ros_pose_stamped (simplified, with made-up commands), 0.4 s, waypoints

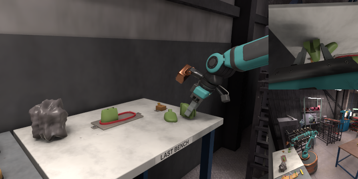R 395 79 30, 40 25 -88, -52 85 0, 48. Camera -236 592 287, 91 -37 -20, -38 -93 -1
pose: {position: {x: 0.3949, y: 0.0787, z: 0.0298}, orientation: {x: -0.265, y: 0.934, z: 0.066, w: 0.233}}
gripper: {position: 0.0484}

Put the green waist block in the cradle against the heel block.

pose: {position: {x: 0.4134, y: 0.1262, z: 0.0745}, orientation: {x: -0.353, y: 0.904, z: 0.089, w: 0.226}}
gripper: {position: 0.0386}
